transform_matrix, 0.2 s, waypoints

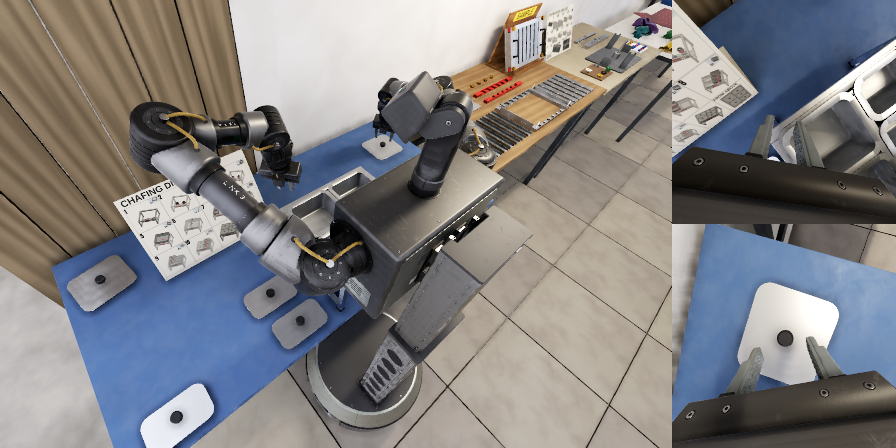R 620 -584 76, 14 -27 -95, -87 -48 1, 60. L 452 90 272, 20 -24 -95, -75 -66 0, 28. Base. Camera -166 466 987, 44 -44 -78, -64 -76 7
right matrix: 0.464 -0.875 0.141 0.620 -0.833 -0.485 -0.265 -0.584 0.300 0.006 -0.954 0.076; gripper: 0.060
left matrix: 0.627 -0.752 0.204 0.452 -0.714 -0.659 -0.237 0.090 0.312 0.003 -0.950 0.272; gripper: 0.028
base: 0.000 0.000 0.000

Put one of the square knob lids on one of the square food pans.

right matrix: 0.448 -0.882 0.146 0.623 -0.840 -0.471 -0.270 -0.586 0.307 -0.002 -0.952 0.073
left matrix: 0.757 -0.605 0.247 0.458 -0.574 -0.796 -0.191 0.155 0.312 0.003 -0.950 0.278
